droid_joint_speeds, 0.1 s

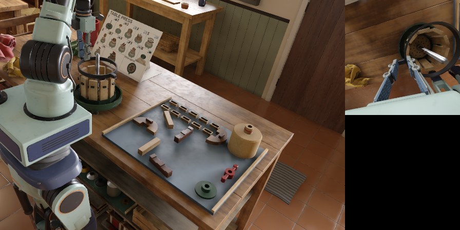R joints -35 40 11 90 -9 51 49, 433 374 211, 0 0 -100, 1 -100 0, 29. Torso joints 456. Base. Camera -375 -702 830, 69 45 -56, 63 -77 15

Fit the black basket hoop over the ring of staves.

[0.03, -0.02, 0.01, 0.06, 0.02, -0.07, -0.03, 1.00, 0.000, 0.000, 0.000, 0.00]
